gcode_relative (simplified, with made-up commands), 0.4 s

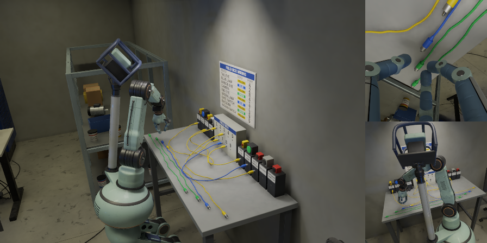R 278 338 100, 8 22 -97, -99 8 -7, 20, tips 0 -34 147, 8 5 147, -9 5 147. Base. Camera -449 -1506 937, 41 84 -37, 88 -46 -7

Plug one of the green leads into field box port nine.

G91 G1 X-12.9 Y60.9 Z-32.9 A0.0 B0.0 C7.3 S19.9
